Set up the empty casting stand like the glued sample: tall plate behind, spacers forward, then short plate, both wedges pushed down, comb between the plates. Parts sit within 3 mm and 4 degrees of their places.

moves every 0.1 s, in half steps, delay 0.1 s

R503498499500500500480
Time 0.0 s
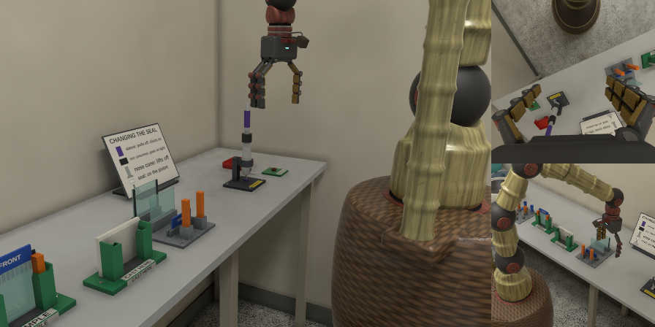C516 R523541524500600499425500434132e574416451

R496500498
R488504496500498500500
R469510491500494500500
R447520485500490500500
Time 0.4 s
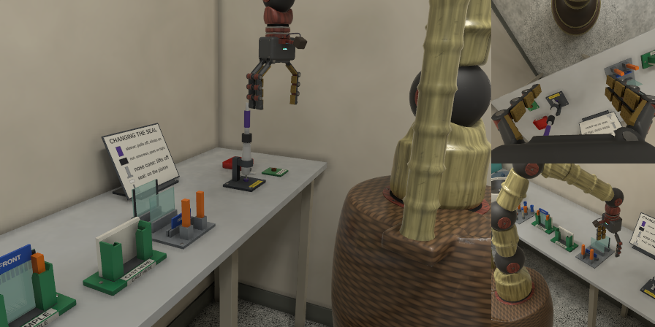C516 R520542524501600499426500432129e573417453

R425530480500488500500
R411536478499486502500
R402538476501484503500
R401540475501482503500
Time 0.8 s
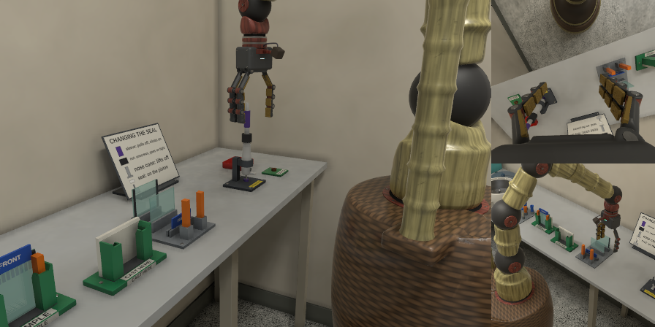C516 R502550520501600499433500426112e562421458

R399542474501482503500
R397542473499482502500
R397542473498482504500
R396542475498482504500
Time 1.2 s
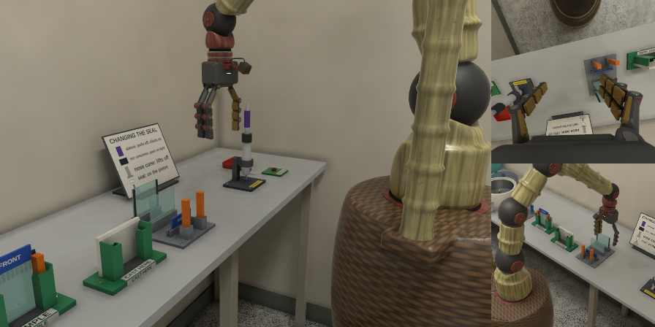C516 R481559514502600499443500418112e547428462

R396542475501484503500
R396542475501484503500
R397542473500482504500
R399540474500482504500
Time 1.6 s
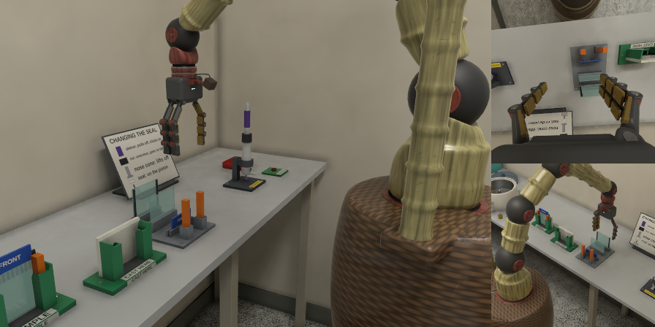C516 R462567510502600499452500412112e535435464

R404542477501482503500
R416546480501484503500
R440546486499488502500
R464538491498490504500
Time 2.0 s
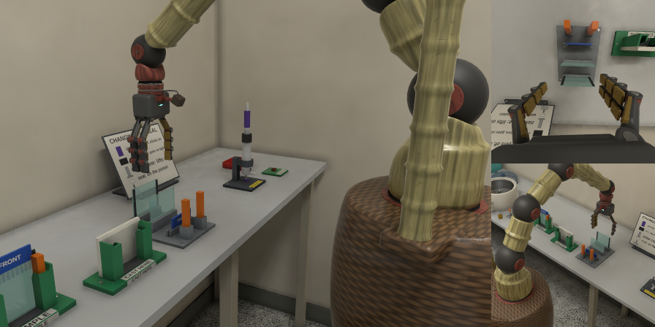C516 R442577505502600500463500407112e520446465

R482524496
R495512497501496503500
R500504500
hold
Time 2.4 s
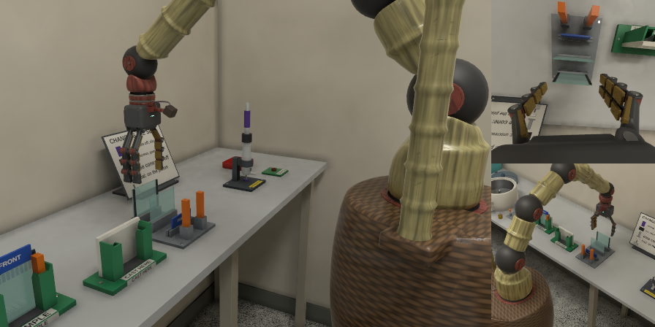C516 R438583504501600499467500406112e515451466

R502498501
hold
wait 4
R504494500
R506492501
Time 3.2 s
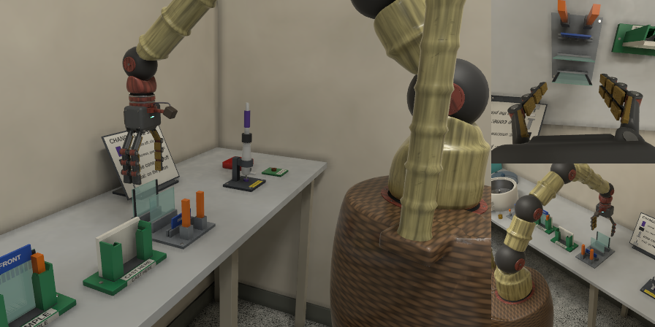C516 R438583504501600500467500406112e515452466

hold
hold
hold
R503506499
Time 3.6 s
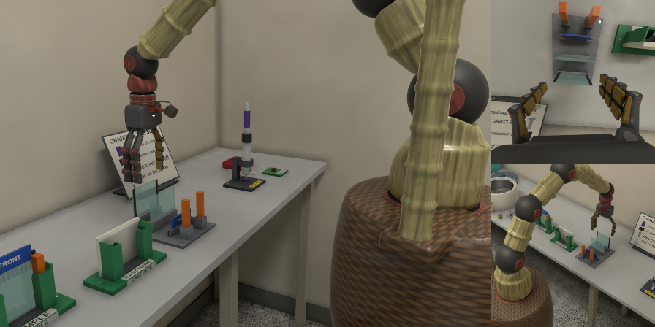C516 R439582504501600500467500406112e516451466

R503514499
R503528499
R502532501499500502500
R504530502
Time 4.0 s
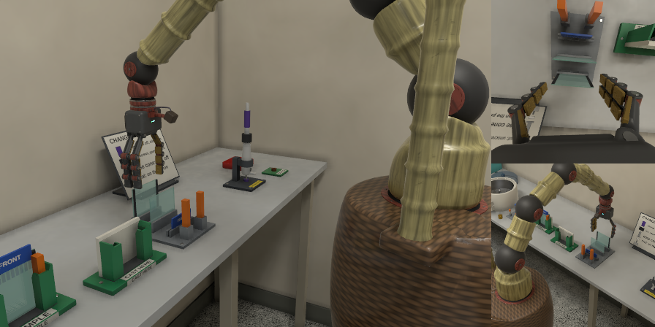C516 R439587504501600499467500406112e514453467

R504518502
R504506500
hold
hold
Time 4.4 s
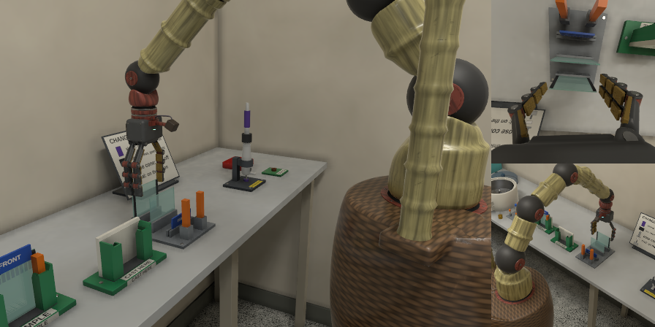C516 R439591504500600499467499406112e513456468

R502496501500500500483
hold
hold
hold
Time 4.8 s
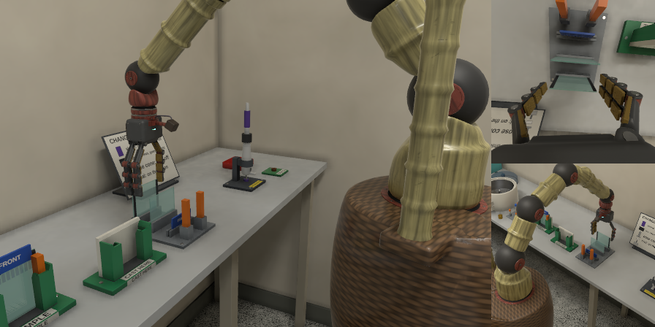C516 R439591505500600499467499406112e513456468

hold
hold
hold
hold
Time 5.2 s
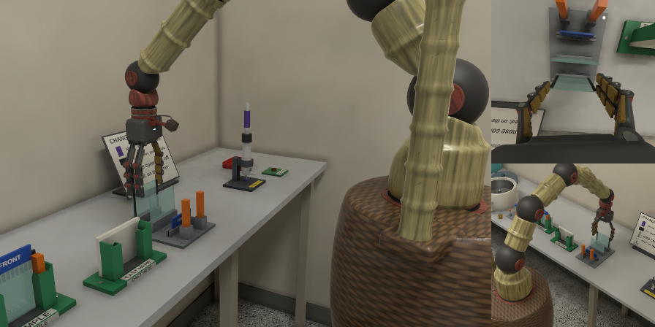C516 R439591505500600499467499406099e513456468

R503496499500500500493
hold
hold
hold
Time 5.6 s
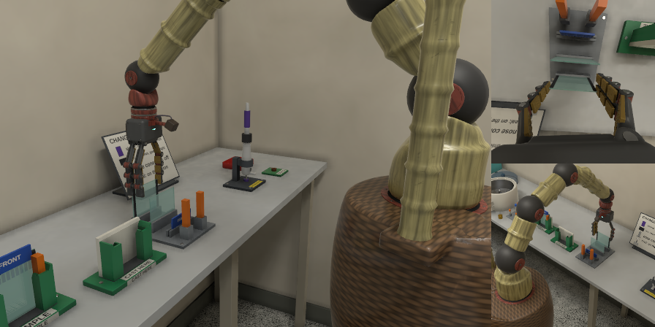C516 R439591505500600499467499406098e513456468

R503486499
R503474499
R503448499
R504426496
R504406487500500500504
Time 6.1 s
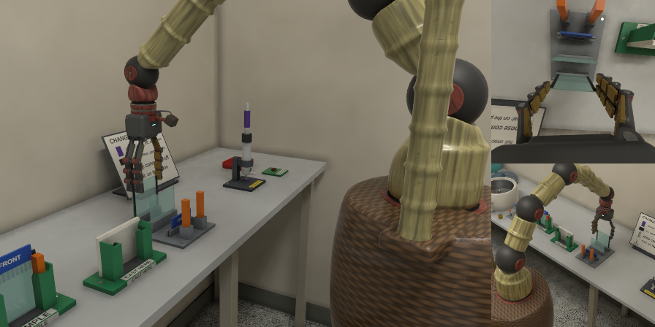C516 R439585504500600499467499406099e516451466

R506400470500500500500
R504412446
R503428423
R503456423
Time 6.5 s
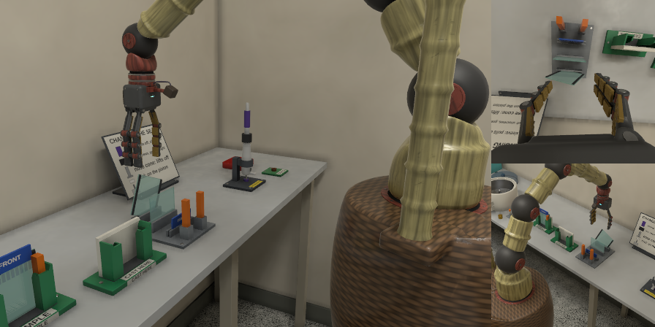C516 R439568499499600500467499406092e521443461

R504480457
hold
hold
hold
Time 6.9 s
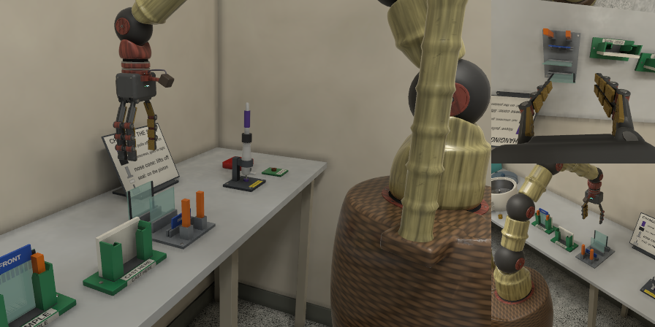C516 R439563488500600500467500406093e524439455

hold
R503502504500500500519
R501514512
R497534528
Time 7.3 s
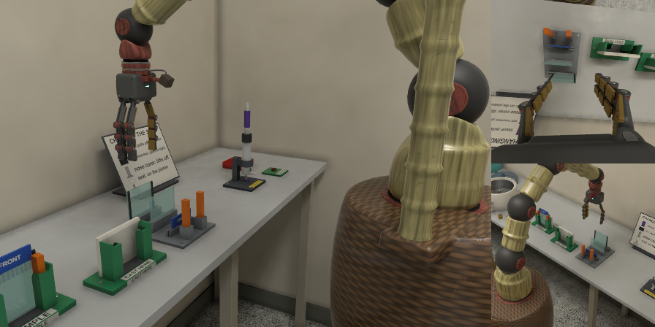C516 R439563489500600499467499406100e523440456

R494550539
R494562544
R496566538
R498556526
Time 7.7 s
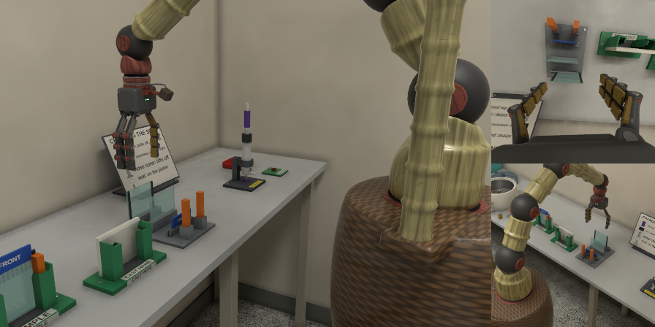C516 R438573496501600499467499406112e518446461

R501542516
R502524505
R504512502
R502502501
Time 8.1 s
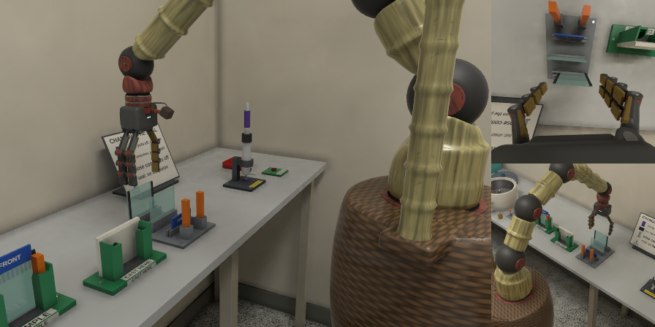C516 R437583500501600499467499406112e515452464

hold
hold
hold
hold
R502504501
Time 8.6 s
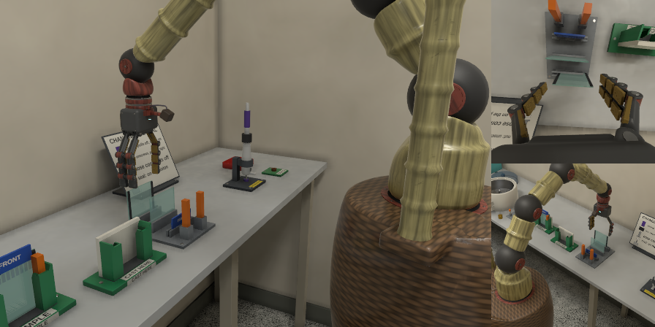C516 R437584500500600499467499406112e514452465

R502512501501500498500
R501522503499500497500
R499526502499500497500
R502524501
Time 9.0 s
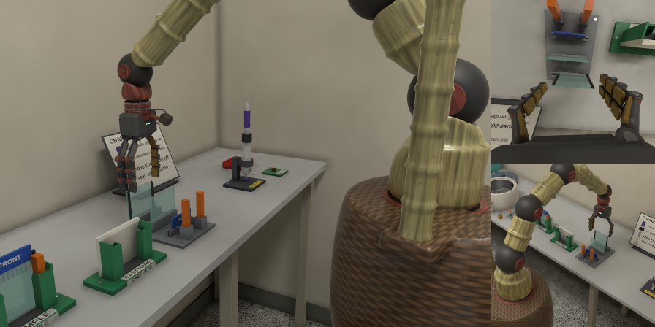C516 R436588501502600499467500406112e513454465

R502514501
R503504499
hold
hold
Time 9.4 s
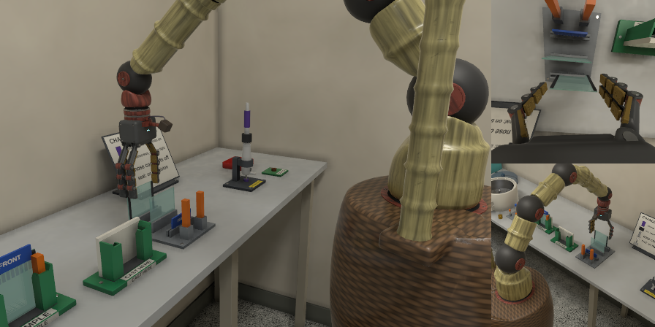C516 R436591501502600499467500406112e511457466

R503496499500500500482
hold
hold
hold
hold
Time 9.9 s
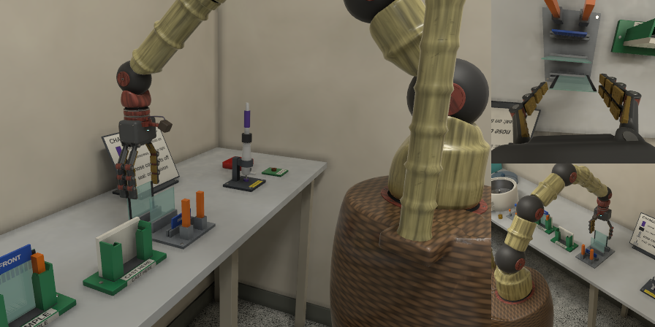C516 R436591501502600499467500406107e511457466

hold
hold
hold
R502496501500500500494
hold
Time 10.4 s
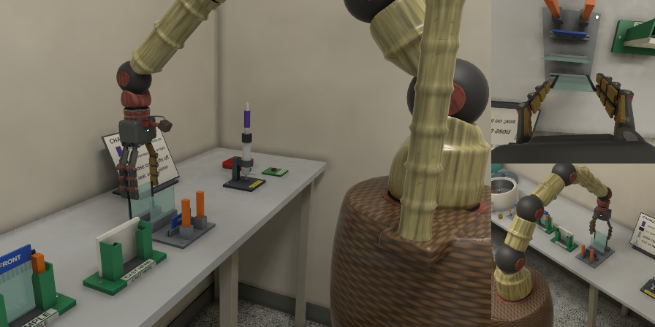C516 R436591501502600499467500406099e511457466

hold
hold
hold
hold
R504486500
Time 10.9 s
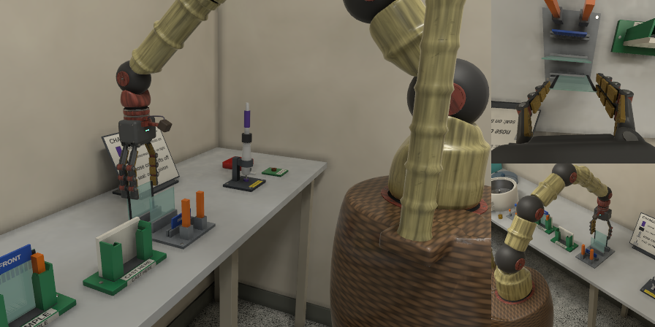C516 R436591501503600499466500406099e511457466

R504474500
R503450499
R504430496
R503410486499500502500
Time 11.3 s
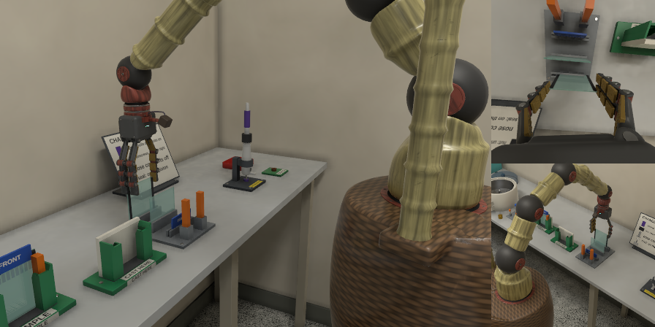C516 R436587501503600499467500406099e512455465

R507404472
R506410452
R507424432502500501500
R509448411
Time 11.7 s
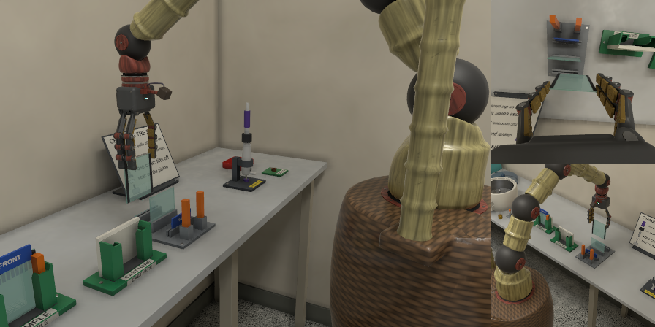C516 R437569496501600499467499406099e519444460

R508466399
R509482393
R510488391497500501500
R512494390
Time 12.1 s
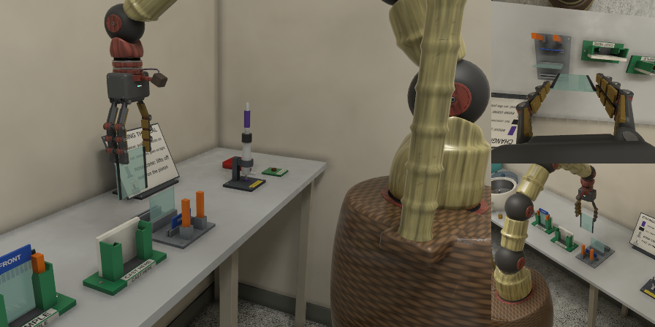C516 R438561476501600500467501406099e524437449

R511496392499500502500
R511498402
R510500418
R505506445
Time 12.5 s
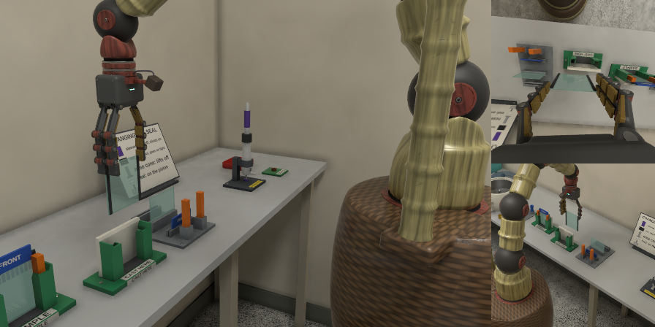C516 R440561454500600501467501406099e527434439

R505512467
R504510484
R504506491499500502500
hold
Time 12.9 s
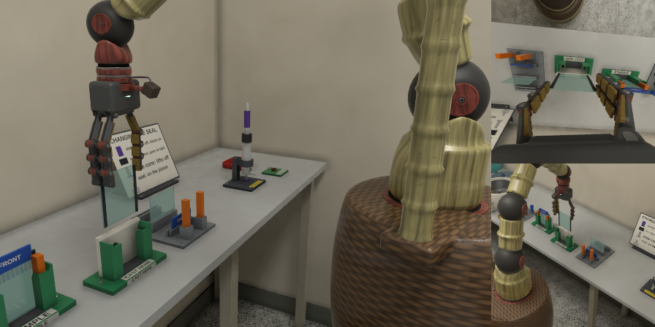C516 R440564445500600500467500406099e527434436

hold
hold
hold
hold
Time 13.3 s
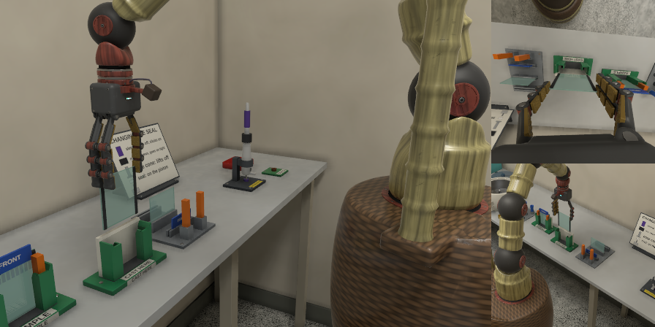C516 R440564445500600500467500406099e527434436

R502506501
R502518501
R503530504499500497500
R501532503
R501538503
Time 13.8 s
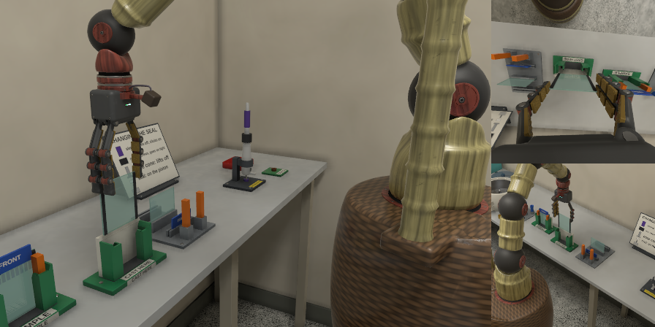C516 R440568445501600500467500406099e525436436

R502544501
R504552500498498499500
R503554499
R500552500499500497500
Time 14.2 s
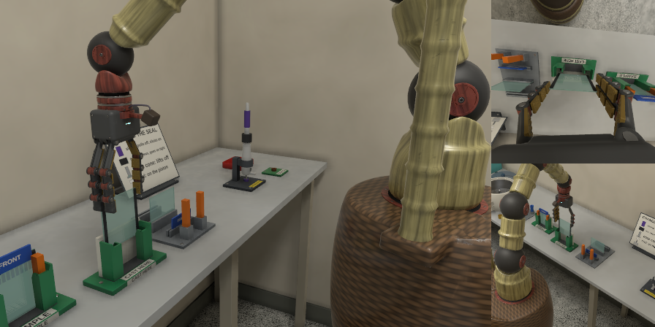C516 R440578445502600499467500406099e520441437

R500544500
R502534501498500499500
R502520501
R502506501
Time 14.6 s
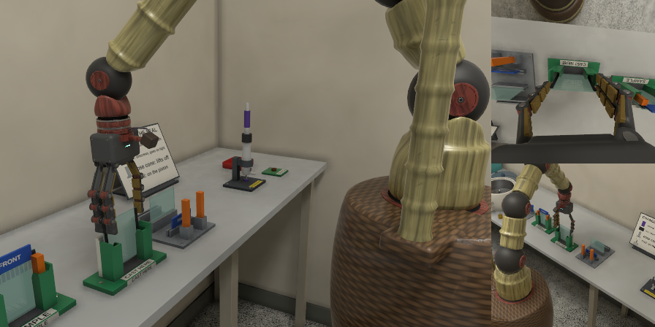C516 R440588445504600498467500406099e514446438

hold
hold
R502498501500500500513
hold
hold
